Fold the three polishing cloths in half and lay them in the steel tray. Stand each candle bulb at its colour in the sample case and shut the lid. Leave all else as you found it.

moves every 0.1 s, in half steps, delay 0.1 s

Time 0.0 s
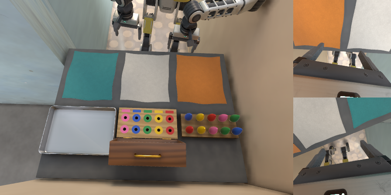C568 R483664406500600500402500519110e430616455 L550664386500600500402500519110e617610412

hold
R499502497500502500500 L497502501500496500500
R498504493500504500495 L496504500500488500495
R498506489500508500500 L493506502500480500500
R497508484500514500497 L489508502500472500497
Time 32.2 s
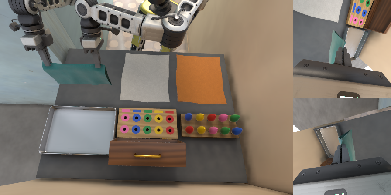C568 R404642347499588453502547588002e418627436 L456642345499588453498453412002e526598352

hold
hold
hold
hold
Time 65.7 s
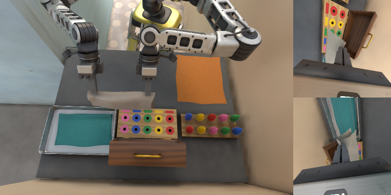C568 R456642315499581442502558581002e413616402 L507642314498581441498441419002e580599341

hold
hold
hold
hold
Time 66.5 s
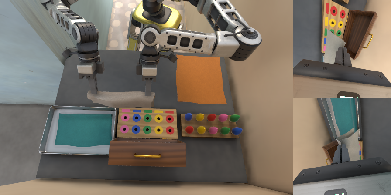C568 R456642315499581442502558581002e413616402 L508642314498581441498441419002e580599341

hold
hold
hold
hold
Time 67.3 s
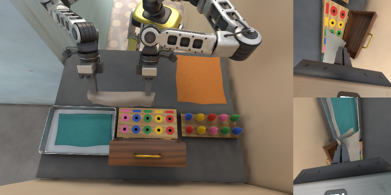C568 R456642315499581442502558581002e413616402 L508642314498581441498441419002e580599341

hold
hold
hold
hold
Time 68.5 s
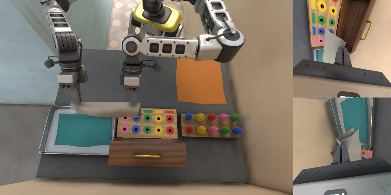C568 R441641303499576435502565576002e412616403 L492641302498576435498435424002e567598338

R439498463489500500500 L442498461489500500500e442506500
R439498463489500500500 L439498463489500500500
R436498466489502502500 L436498466487500500500
R430498470487502501500 L430500470485500501500
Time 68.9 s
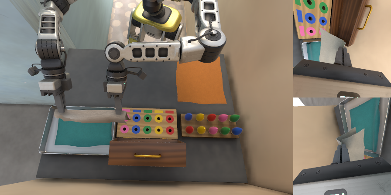C568 R427641295499571430502570571002e412616403 L479641294498571430498430429002e554599339

R429500472485500501500 L429500472485500501500
R429502472485500501500 L432502471485500501500
R439504469485500501500 L440502467483500500500
R451508465482502502500 L452506463483500500500
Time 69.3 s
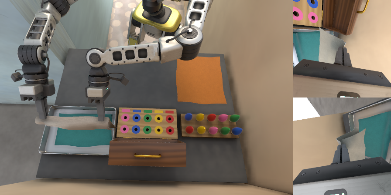C568 R412641289499563423502577563002e412617403 L464641288498563422498422437002e538601342

R464518455476502502500 L464518455478500501500
R474530450472500500500 L474532450472500500500
R484546458474500501500 L484546458472502500500
R491554471480500501500 L491554471478502501500e473528516
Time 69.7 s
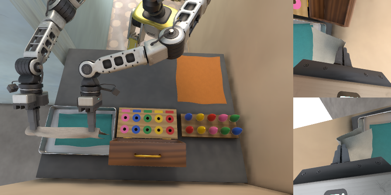C568 R405646279499549413502587549002e418620399 L457646278498549413499413451002e526606346

R497548484487502501500 L497548484487500501500e480516514
R498536493491502501500 L500536494491500501500e486512510
R501520498 L501522498e492506505
R500506500
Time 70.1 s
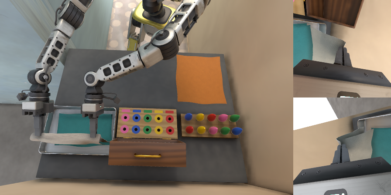C568 R404656276498541409502591541002e427624395 L456656275497541409499409459002e522611349

hold
hold
hold
hold
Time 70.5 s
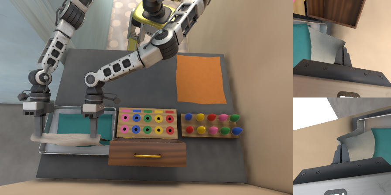C568 R405656277498541409501591541002e427625395 L456656275497541409499409459002e521611349

hold
hold
hold
hold
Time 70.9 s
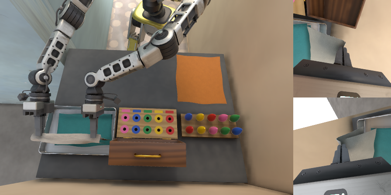C568 R405656276498541409501591541002e427625395 L456656275497541409499409459002e521611349

hold
hold
hold
hold
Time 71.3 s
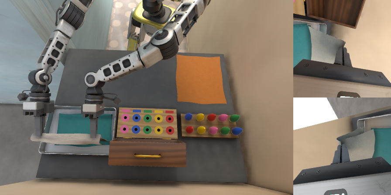C568 R405656276498541409501591541002e427625395 L456656275497541409499409459002e521611349

hold
hold
hold
hold
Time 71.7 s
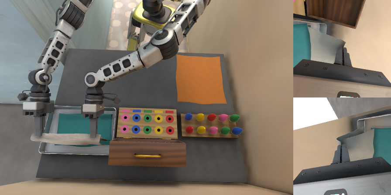C568 R405656276498541409501591541002e427625395 L456656275497541409499409459002e521611349

hold
hold
hold
hold
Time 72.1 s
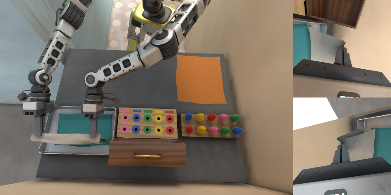C568 R405656277498541409501591541002e427625395 L456656275497541409499409459002e521611349

hold
hold
hold
hold
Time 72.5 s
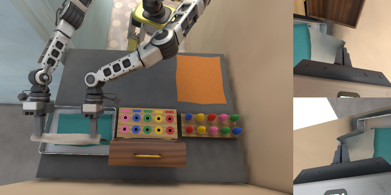C568 R405656277498541409501591541002e427625395 L456656275497541409499409459002e521611349

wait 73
R499508497 L500510500
R499518497 L502520501
R498518506506500500500 L502522507506500500500
R499516519513500500500 L502518518513500499500
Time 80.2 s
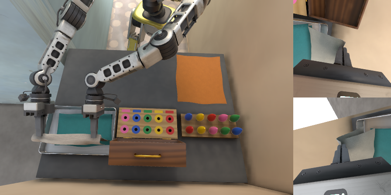C568 R405658276498541409501591541002e430623393 L456658275497541409499409459002e521612350

R501518532519500501500 L502514530520500499500
R502522541522500499500 L501514539522500499500
R502520541524500498500 L503516539522498499500
R500524540524500498500 L501520537522498499500
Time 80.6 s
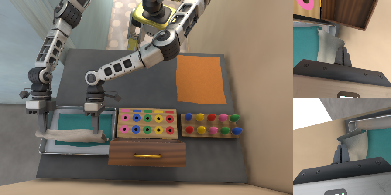C568 R405661282498552414501586552002e421627399 L456662281497552415498415448002e523611348

R499526536523500500500 L500524534523500500500
R500528534523500500500 L501528532523500500500
R501528532522500499500 L503530533522500499500
R499530532520500499500 L502532530520500499500
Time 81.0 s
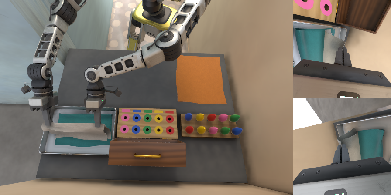C568 R405667290498566425501575566002e416626403 L456667289498566425498425434002e525611347

R500536530519500501500 L502536529520500499500
R500538528519502501500 L500538528520500499500
R501538526520502499500 L501536526519500501500
R499536525520500499500 L500536523519500501500
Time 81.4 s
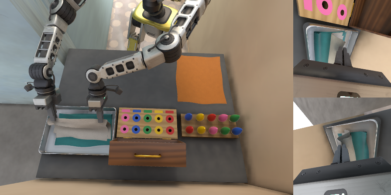C568 R405674296498576435502565576002e415627404 L457674295498576435498435424002e525613347

R500538523517500500500 L501538522518500498500
R501538520517500500500 L501538522516500497500
R500538517517500500500 L501540520515500499500
R501536515515500501500 L503538516515500501500
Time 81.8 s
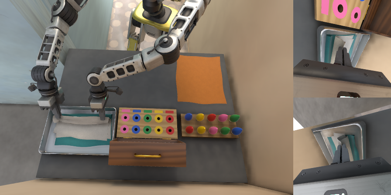C568 R405683302499584446503554584002e418627402 L456682300499584446497446416002e524617348

R500532513513500500500 L502532511513500500500
R498524510511500500500 L499522508511500500500
R499510504 L500512504
hold
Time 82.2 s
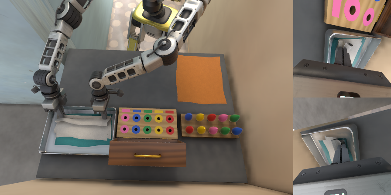C568 R405689304499589454502546589002e423627398 L457689303498589454497454411002e524620350

R500500500
hold
hold
R500488496496500500500 L500488496496498500500
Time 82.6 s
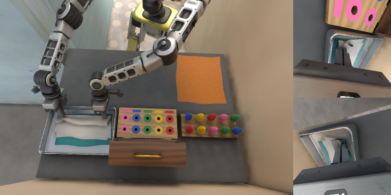C568 R405690304499589455502545589002e423627398 L457690303498589455497455411002e524621350

R500474489489500500500 L500474489489498500500
R497458484485500501500 L500458483483500500500
R498446478480500501500 L500446477479500499500
R498440471477500500500 L500442472478500501500
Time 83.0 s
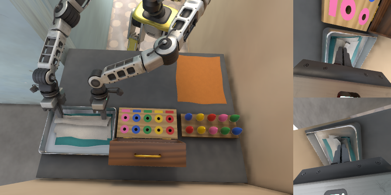C568 R405685302499586449502551586002e419627401 L457684301498585448498448415002e524618349

R498444470477500500500 L500444470477500500500
R500446466476500502500 L500444466477500500500
R499446463474500501500 L501444464477500500500
R499444463474500501500 L501444464474500501500
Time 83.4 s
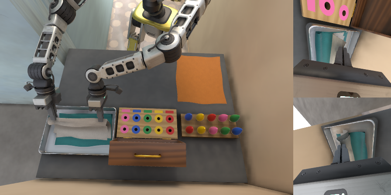C568 R405672296499576435502565576002e415626403 L456672295498575434498434425002e525612347

R499444463474500501500 L499446463474500501500
R499444463474500501500 L499446463474500501500
R498448465474500501500 L498448465475500499500
R498458471478502501500 L500456472478500501500
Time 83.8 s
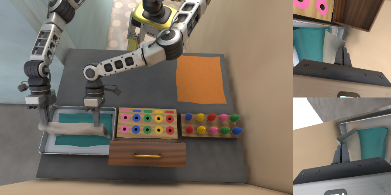C568 R405660288498562421501579562002e415624403 L456660286498562421499421438002e525608347

R499470478483502500500 L499468480483500500500
R500484487 L500484487
hold
hold
